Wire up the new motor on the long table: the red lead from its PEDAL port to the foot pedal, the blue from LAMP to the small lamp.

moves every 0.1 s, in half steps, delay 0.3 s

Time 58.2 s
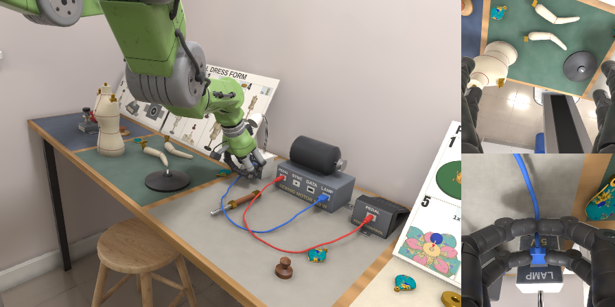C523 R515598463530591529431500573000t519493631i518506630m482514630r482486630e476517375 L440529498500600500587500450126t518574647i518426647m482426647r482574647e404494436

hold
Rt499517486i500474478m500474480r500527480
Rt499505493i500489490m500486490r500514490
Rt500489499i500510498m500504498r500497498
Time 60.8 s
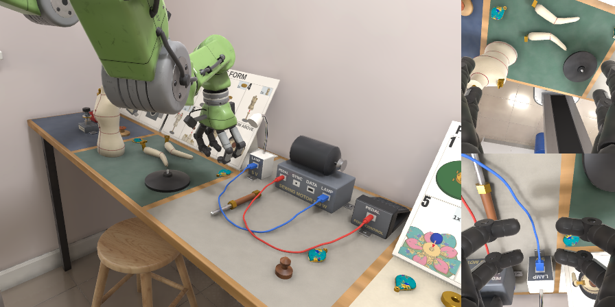C523 R495579444508599508431500573033t518476631i518524631m482524631r482476631e472516363 L440529498500600500587500450126t518574647i518426647m482426647r482574647e404494435

hold
hold
hold
hold
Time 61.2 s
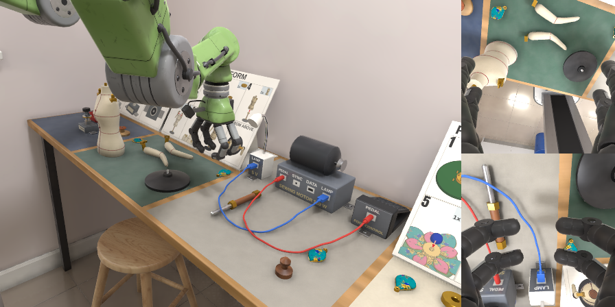C523 R492576440501600501431500573033t518476631i518524631m482524631r482476631e472514365 L440529498500600500587500450126t518574647i518426647m482426647r482574647e404494435

hold
hold
hold
hold
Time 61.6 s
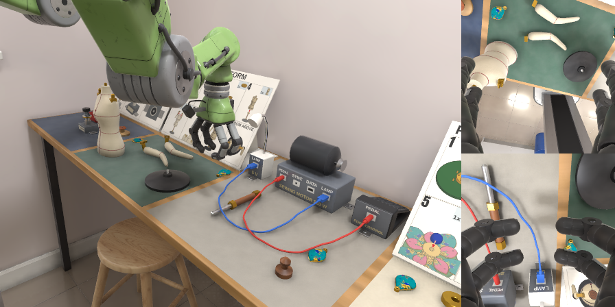C523 R492576441500600500431500573033t518476631i518524631m482524631r482476631e472514365 L440529498500600500587500450126t518574647i518426647m482426647r482574647e404494435

hold
hold
hold
hold
